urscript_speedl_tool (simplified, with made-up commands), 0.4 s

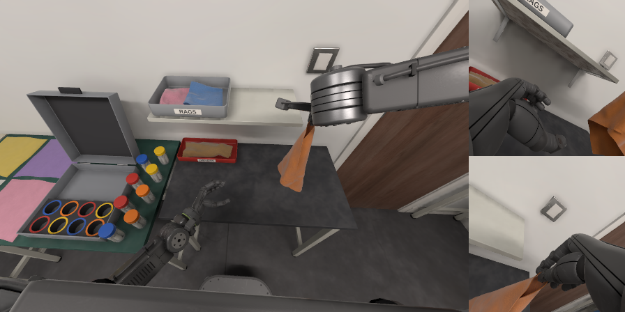R 199 286 347, 12 97 23, 44 -26 86, 0, tips 12 37 105, 19 43 106, 1 41 106, -10 38 102, -23 40 92. L -34 538 277, 94 17 30, 28 17 -95, 49, tips 13 -8 105, 18 -70 105, 3 -70 105, -11 -71 102, -23 -73 92. Base. Camera 709, 0 78 63, 100 0 0

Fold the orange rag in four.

right: speedl(in_tool([0.019, -0.004, -0.013, -0.01, -0.04, 0.17]), a=5)
right: rq_move(255)
right: set_thumb([0.000, 0.000, 0.000])
right: set_index([0.000, 0.000, 0.000])
right: set_middle([0.000, 0.000, 0.000])
right: set_ring([0.000, 0.000, 0.000])
right: set_little([0.000, 0.000, 0.000])
left: speedl(in_tool([0.015, 0.000, 0.004, 0.19, 0.00, 0.16]), a=5)
left: rq_move(99)
left: set_thumb([0.000, 0.000, 0.000])
left: set_index([0.000, 0.000, 0.000])
left: set_middle([0.000, 0.000, 0.000])
left: set_ring([0.000, 0.000, 0.000])
left: set_little([0.000, 0.000, 0.000])
set_base([0.000, 0.000, 0.000])
